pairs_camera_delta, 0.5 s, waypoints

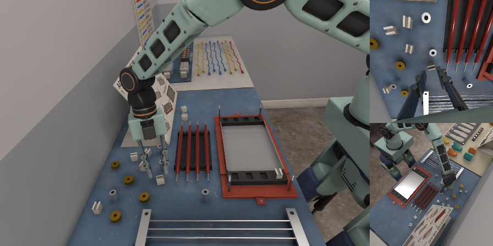R -84 138 686, 12 90 42, 97 -20 15, 33. Base. Camera 564, -8 -81 -57

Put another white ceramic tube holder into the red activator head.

position x=+4 y=+23 z=+19 rotation rx=+0.1 ry=-0.2 rz=+0.2 grip=+1 | base forward=+0 left=+0 turn_left=+0.0
